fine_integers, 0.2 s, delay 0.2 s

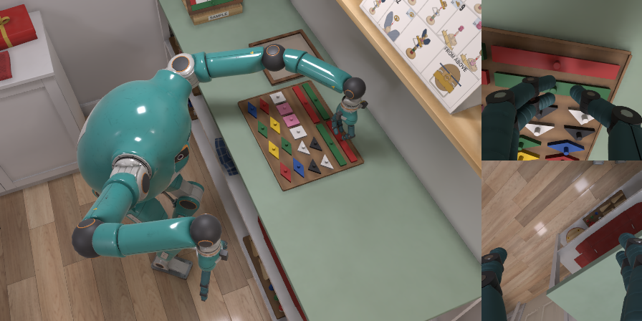R 407 -452 247, 0 0 -100, 0 100 0, 126, tips 0 -75 146, 12 74 147, -12 74 147. L 678 228 78, -1 -1 -100, 68 -73 0, 16, tips 0 18 145, 12 -15 146, -12 -15 146. Base. Camera 620 -884 1443, -16 54 -82, 96 26 -1
40722,-45206,24688,0,31411,-5,12610,0,-7488,14559,1152,7362,14674,-1151,7362,14674,67766,22791,7830,29208,11425,-252,1619,0,1835,14513,1151,-1494,14636,-1152,-1494,14636,0,0,0

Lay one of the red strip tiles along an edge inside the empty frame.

40711,-45211,24686,1,31413,0,12610,0,-7487,14560,1151,7360,14675,-1152,7360,14675,68548,23625,7328,29069,11811,-59,1428,0,1711,14514,1152,-1445,14639,-1152,-1445,14638,-2,0,-2
